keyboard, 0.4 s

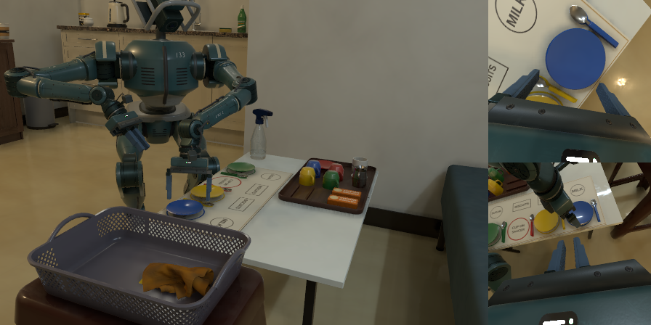R -307 367 1251, 66 71 -26, -37 0 -93, 17. L -155 502 1184, -1 97 -23, -100 0 4, 110. Base. Camera 543, 1 31 95, 100 -4 0

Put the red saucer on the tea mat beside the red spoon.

L> d55 r32 w76 i1 q8 j1
